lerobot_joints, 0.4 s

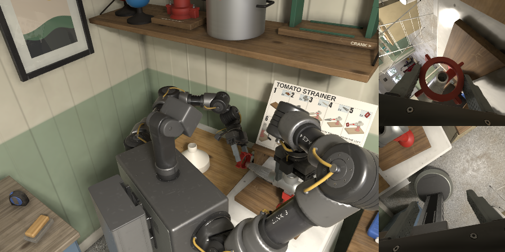R joints 159 31 -114 128 -64 54 -173, 341 -201 390, 0 0 -100, 0 -100 0, 85. L joints 89 48 -91 99 -53 44 91, 484 166 168, -28 -77 -58, 80 15 -59, 71. Torso joints 730. Base. Camera -235 -622 1076, 42 71 -56, 84 -54 -6
{"right_j1.pos": 159.0, "right_j2.pos": 30.8, "right_j3.pos": -113.7, "right_j4.pos": 127.6, "right_j5.pos": -63.6, "right_j6.pos": 54.2, "right_j7.pos": -172.8, "right_grip.pos": 77, "left_j1.pos": 88.8, "left_j2.pos": 48.2, "left_j3.pos": -90.9, "left_j4.pos": 99.2, "left_j5.pos": -52.9, "left_j6.pos": 43.7, "left_j7.pos": 90.9, "left_grip.pos": 65, "t1.pos": 730.2, "forward.pos": 0.0, "left.pos": 0.0, "turn_left.pos": 0.0}

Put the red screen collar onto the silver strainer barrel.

{"right_j1.pos": 159.0, "right_j2.pos": 30.8, "right_j3.pos": -113.7, "right_j4.pos": 127.6, "right_j5.pos": -63.6, "right_j6.pos": 54.2, "right_j7.pos": -172.8, "right_grip.pos": 77, "left_j1.pos": 86.3, "left_j2.pos": 41.8, "left_j3.pos": -87.8, "left_j4.pos": 98.2, "left_j5.pos": -50.2, "left_j6.pos": 39.2, "left_j7.pos": 96.0, "left_grip.pos": 56, "t1.pos": 730.3, "forward.pos": 0.0, "left.pos": 0.0, "turn_left.pos": 0.0}
